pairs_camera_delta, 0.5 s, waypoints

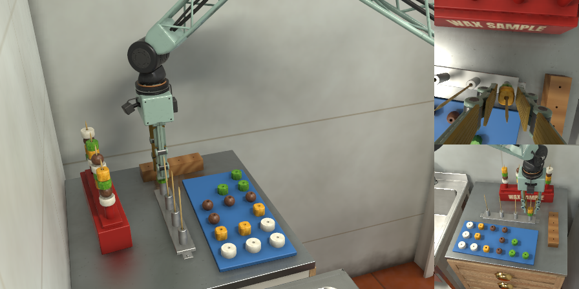R -164 65 1367, 3 88 47, -31 -44 85, 39. Camera 1689, -3 -88 -47

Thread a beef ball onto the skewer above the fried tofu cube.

position x=+21 y=-4 z=+3 rotation rx=-0.1 ry=+0.4 rz=+0.3
